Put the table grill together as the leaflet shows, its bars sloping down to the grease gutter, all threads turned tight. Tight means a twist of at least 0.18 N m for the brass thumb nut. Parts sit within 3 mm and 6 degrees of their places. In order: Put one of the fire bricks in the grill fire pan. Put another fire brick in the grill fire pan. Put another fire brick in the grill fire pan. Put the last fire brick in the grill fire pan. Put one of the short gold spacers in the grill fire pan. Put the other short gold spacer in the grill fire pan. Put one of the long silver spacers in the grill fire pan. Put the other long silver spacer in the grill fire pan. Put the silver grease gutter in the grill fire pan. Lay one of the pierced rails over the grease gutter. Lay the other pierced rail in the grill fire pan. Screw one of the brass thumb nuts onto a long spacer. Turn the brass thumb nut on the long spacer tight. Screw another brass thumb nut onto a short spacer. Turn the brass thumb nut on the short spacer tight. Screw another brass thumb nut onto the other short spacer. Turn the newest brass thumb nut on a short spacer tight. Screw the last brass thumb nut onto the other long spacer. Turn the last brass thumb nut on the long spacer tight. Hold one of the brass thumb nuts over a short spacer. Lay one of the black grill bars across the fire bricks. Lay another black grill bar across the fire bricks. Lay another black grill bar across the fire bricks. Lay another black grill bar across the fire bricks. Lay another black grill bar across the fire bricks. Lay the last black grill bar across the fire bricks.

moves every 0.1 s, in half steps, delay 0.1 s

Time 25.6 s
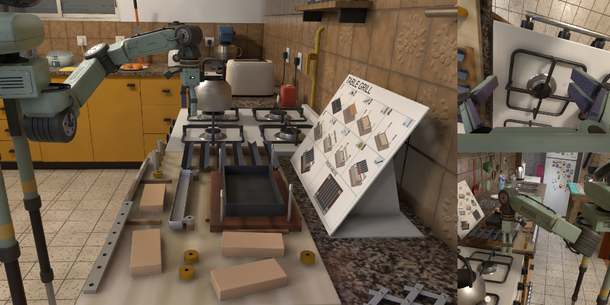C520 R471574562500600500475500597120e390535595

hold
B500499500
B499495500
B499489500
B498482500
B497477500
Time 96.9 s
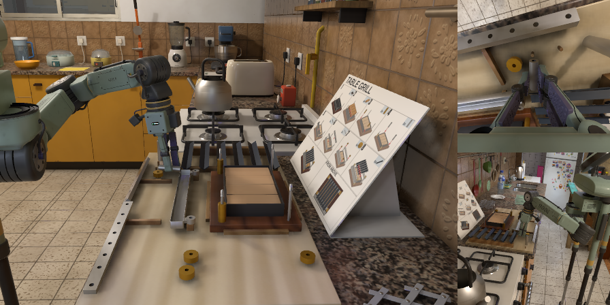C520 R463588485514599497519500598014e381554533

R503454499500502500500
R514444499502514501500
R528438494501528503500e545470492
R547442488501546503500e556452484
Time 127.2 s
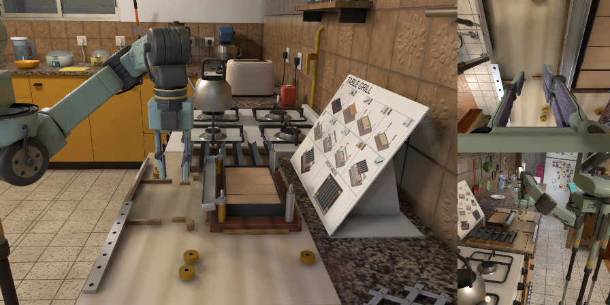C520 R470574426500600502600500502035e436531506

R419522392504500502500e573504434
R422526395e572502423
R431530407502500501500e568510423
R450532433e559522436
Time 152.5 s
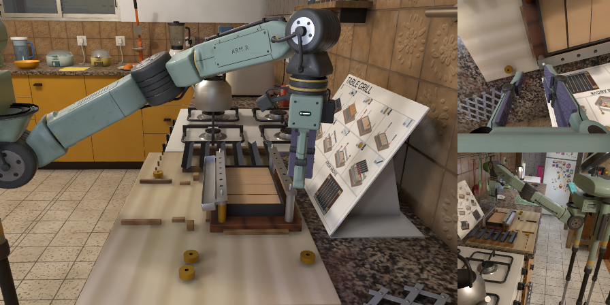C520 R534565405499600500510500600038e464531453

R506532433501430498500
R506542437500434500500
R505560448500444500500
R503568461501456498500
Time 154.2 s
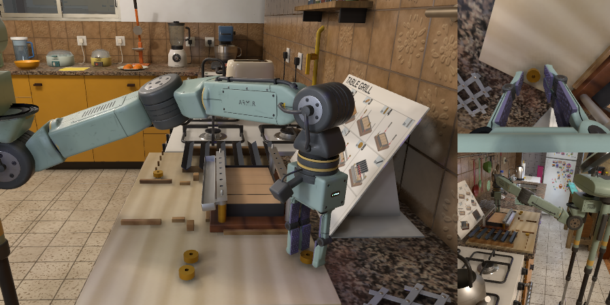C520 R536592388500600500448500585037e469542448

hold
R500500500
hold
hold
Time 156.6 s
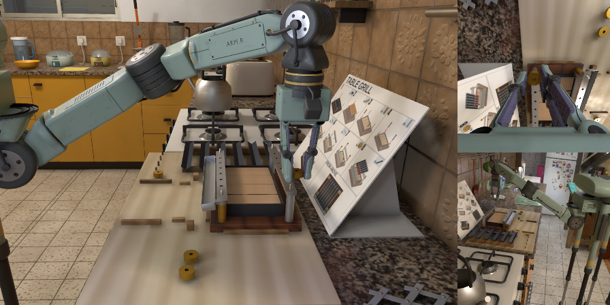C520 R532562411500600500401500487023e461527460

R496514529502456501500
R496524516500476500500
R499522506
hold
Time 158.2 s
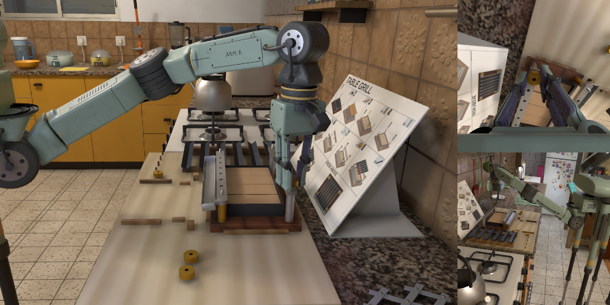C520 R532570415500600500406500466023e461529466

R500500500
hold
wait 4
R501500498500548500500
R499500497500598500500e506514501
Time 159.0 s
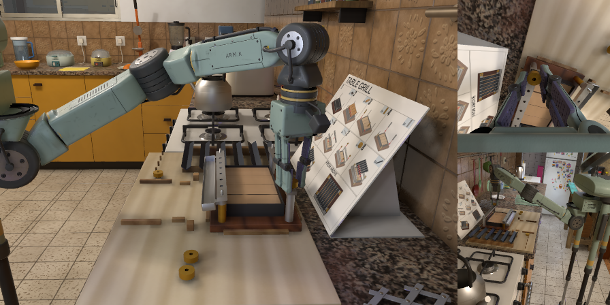C520 R532570415500600500405500468023e461530467

R498500499500626500500
R498500499500628500500e507516504
R498500499500628500500
R498500499499628502500e505514503
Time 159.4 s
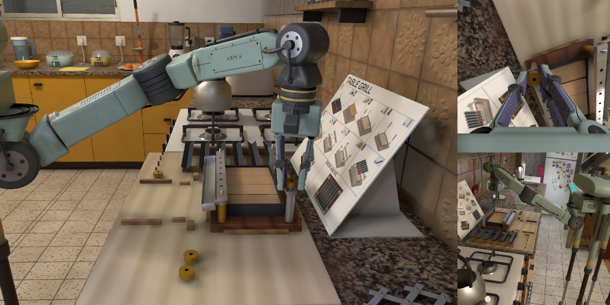C520 R532570415500600500413500550023e463534467

R498500499499628502500
R498500499500626500500e505512503
R500500500498626499500
R499500502498628499500e504512505
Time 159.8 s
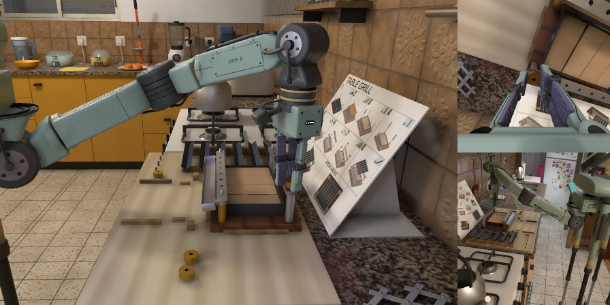C520 R532570415500600500485500599023e464537468

R500500500500628500500
R500500500500624500500e504510500
R500500500499626502500
R500500500498628499500e504508502
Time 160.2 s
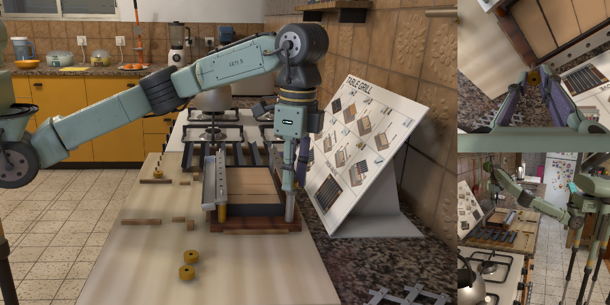C520 R531570415500600500567500574023e465539468

R500500500498630499500
R502500501497628501500e503508499
R502500501500628500500
R502500501500626500500
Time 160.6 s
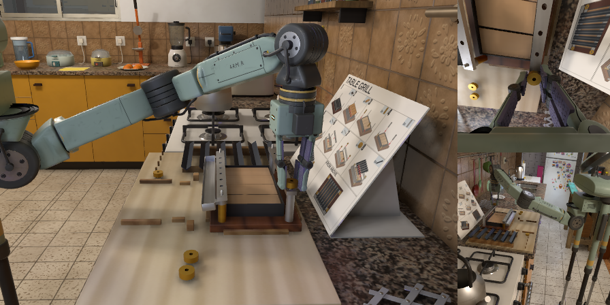C520 R532570415500600500600500494023e466541468

R502500501500626500500e504508497
R503500499498626499500
R503500499498626499500e503504499
R501500498498626499500
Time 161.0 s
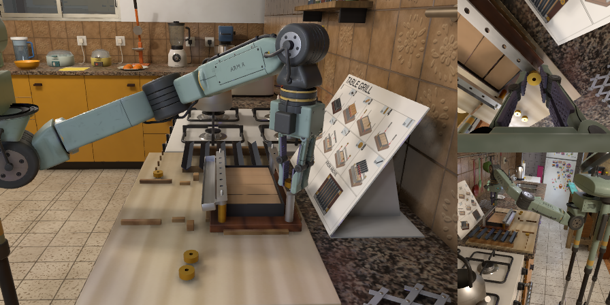C520 R532570415500600500559500419023e467543467

R501500498500628500500e501504498
R501500498500620500500
R501500498498576499500
R501500498500524500510
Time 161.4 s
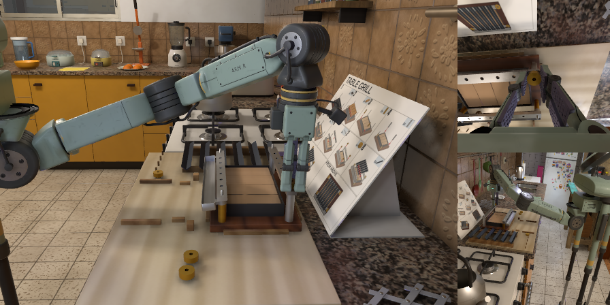C520 R532570415500600500478500403023e467544467

R500498500500456500500e492476503
R498498499500404500500e489470503
R497496501500378500500
R499500502500372500500e494488503
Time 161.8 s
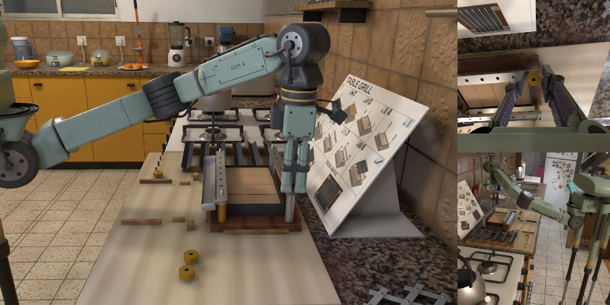C520 R532570415500600501516500401033e466541467

R500500500500372500500
R500500500500374500500e495488502
R498500499500374500500
R500500500500370500500e493484501
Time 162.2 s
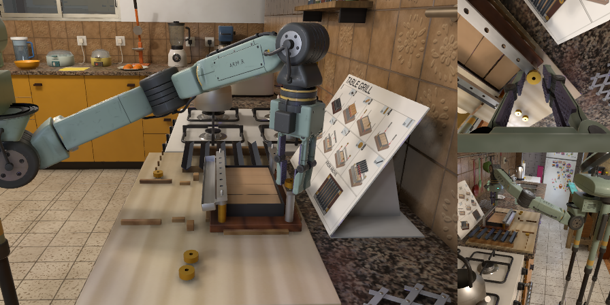C520 R532570415500600500587500451033e465538468

R500498500500372500500
R500498500500374500500
R500500500500374500500
R501500498500372500500
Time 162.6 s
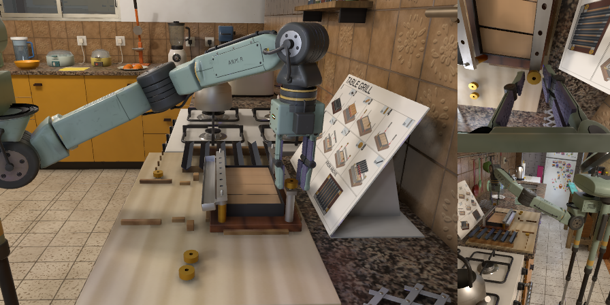C520 R532570415500600500593500537033e464537468

R501500498500372500500e495486497
R500500500502374501500
R499500502502372501500e493482496
R500500500500372500500
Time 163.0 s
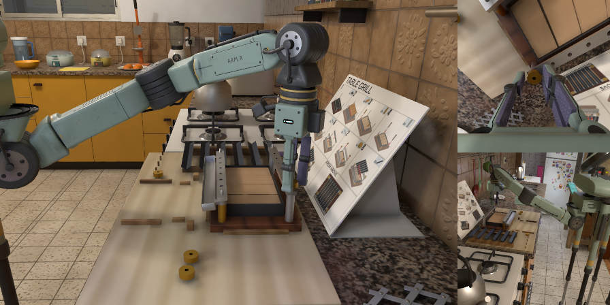C520 R532570415500600500528500596033e463534467

R500500500500372500500e492480498
R502500501500372500500
R502498501500372500500
R500500500500374500500
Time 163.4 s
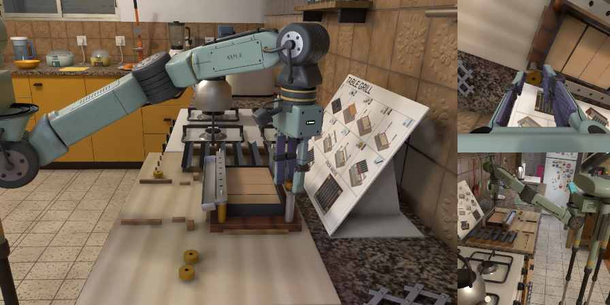C520 R532569415500600500442500582033e462531467

R500500500500374500500
R500500500500372500500e502502501
R500500500500372500500
R500502500500382500484
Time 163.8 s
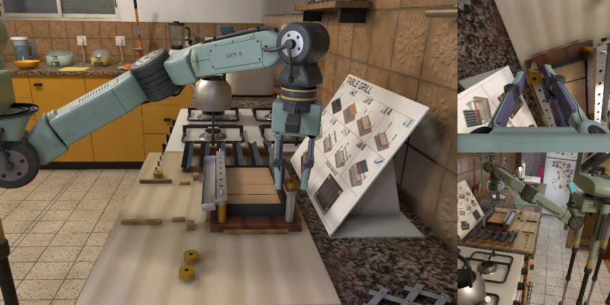C520 R532569415500600500400500505033e461531467

R500500500500424500500e495488497
R500498500500466500500
hold
hold
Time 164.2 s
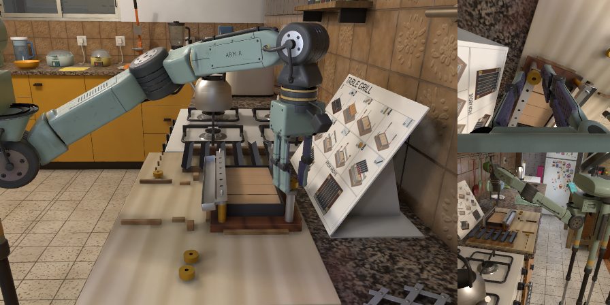C520 R532569415500600500408500461033e461529466

hold
hold
hold
hold
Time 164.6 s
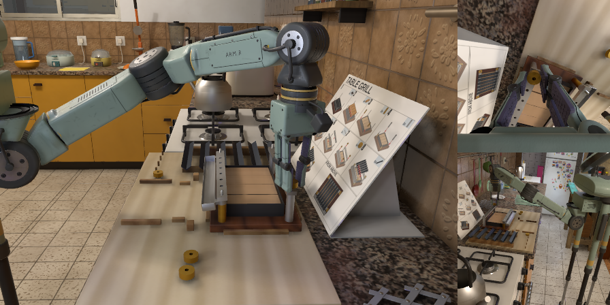C520 R532569415500600500408500461024e461529466

R500500500500500500493
R500500500500510500500
R500500500500550500500
R500500500500596500500e505512503
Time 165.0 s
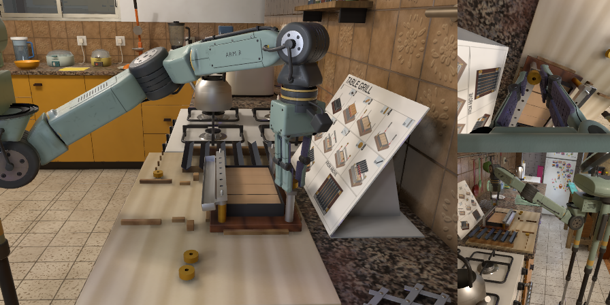C520 R532569415500600500406500466023e461530467

R500500500500622500500
R500500500500628500500e504516505
R500500500500628500500
R500500500498628499500e508514502
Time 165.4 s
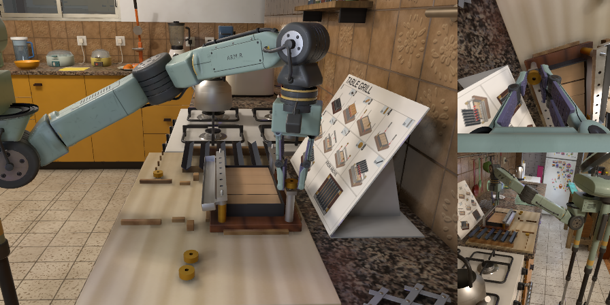C520 R532570415500600500412500547023e463533467

R500500500498628499500
R500500500498628499500e505512503
R500500500500630500500
R500502500500628500500e506512501
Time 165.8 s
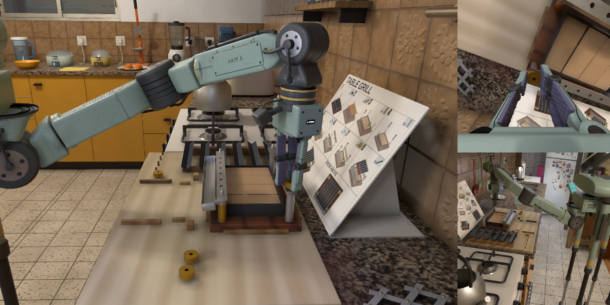C520 R532570415500600500482500598023e464536467

R500502500498628499500
R500502500498626499500e506510501
R500502500500628500500
R500502500500628500500e505510498
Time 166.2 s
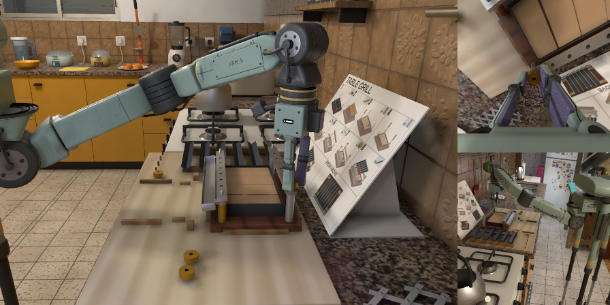C520 R532570415500600500566500575023e465539468

R501502498499628502500
R501502498499626502500e504510497
R500502500500626500500
R500502500498628499500e503508504
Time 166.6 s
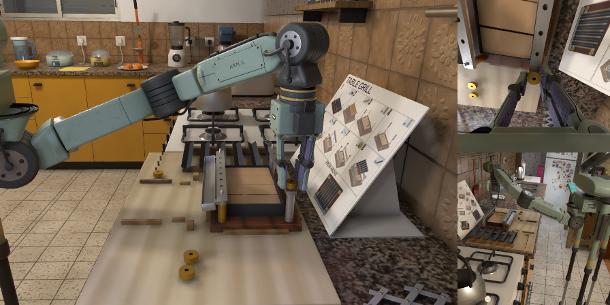C520 R532570415500600500600500496023e466541468

R500502500497628501500
R500502500499626502500e503508499
R500502500500626500500
R500502500500630500500e503506499
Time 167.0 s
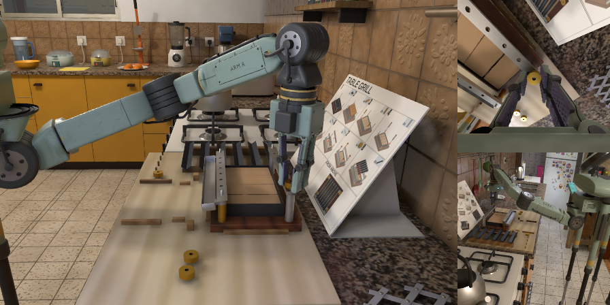C520 R532570415500600500559500419023e467543468

R500502500500628500500
R498502499500618500500e503504499
R498502499499576502500
R498502499499526502510
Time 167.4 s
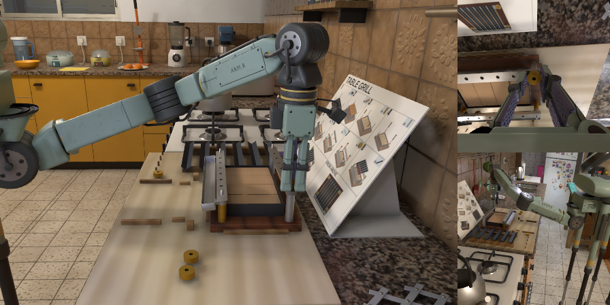C520 R532570415501600500479500402023e467544467

R498500499500458500500e496492503
R500500500500412500500e489474503
R500498500500426500500
hold
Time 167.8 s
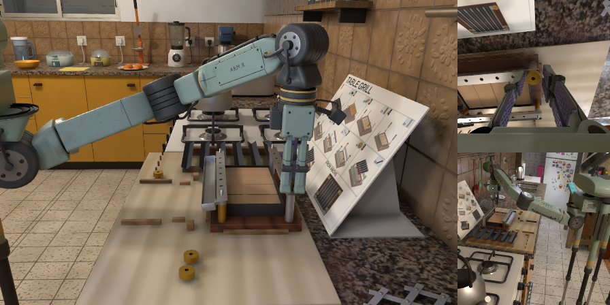C520 R532570415500600500511500401033e466541468

R500500500
hold
hold
hold
R500500500500450500500
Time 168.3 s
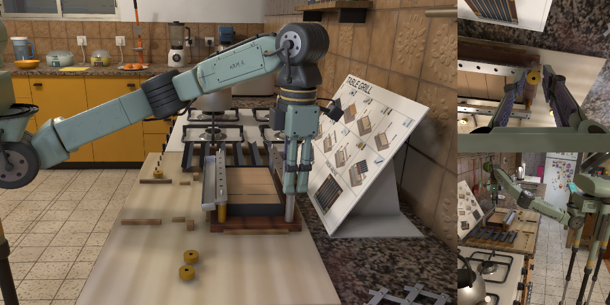C520 R532570415500600500516500401033e466541468

R500500500500400500500e497490501
R500500500500374500500
R500500500500372500500e495484502
R498500499500372500500
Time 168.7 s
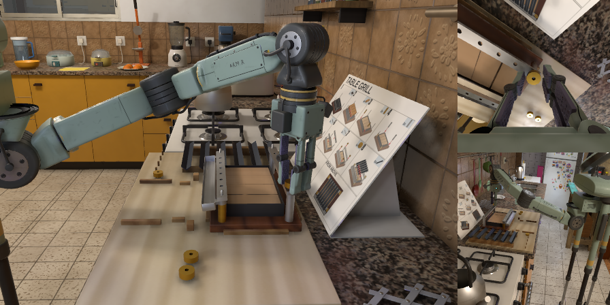C520 R532570415500600500574500433033e465539468

R500500500502374501500e495488497
R498500499500374500500
R501500498500374500500e492482498
R500500500500370500500
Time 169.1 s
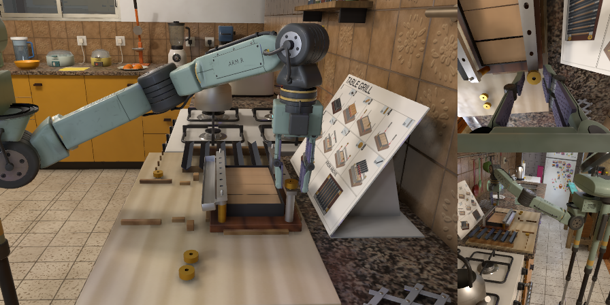C520 R531570415500600500599500516033e464536468

R500498500500372500500
R500500500500372500500e494486499
R502500501500374500500
R500498500500374500500e491480495
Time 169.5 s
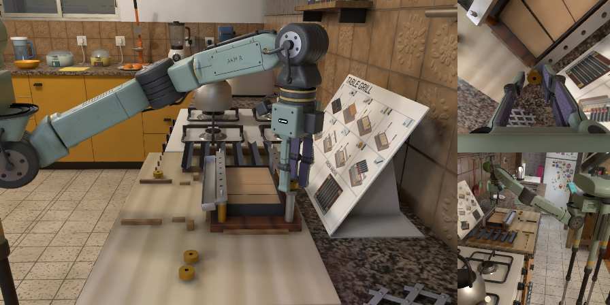C520 R532570415500600500549500587033e462533467

R500500500500372500500
R501500498500372500500
R501500498500374500500
R500500500500372500500
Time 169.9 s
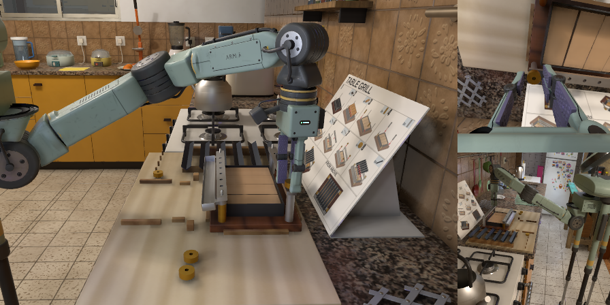C520 R532570415500600500462500593033e461531467

R500500500500374500500
R499500502500372500500e506506501
R502500501500372500500
R502500501500372500500e496492500
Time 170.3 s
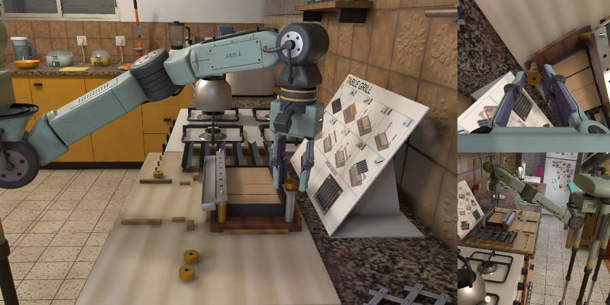C520 R532570415500600500404500527033e462531467

R500500500500382500484
R498500499500422500500
hold
hold
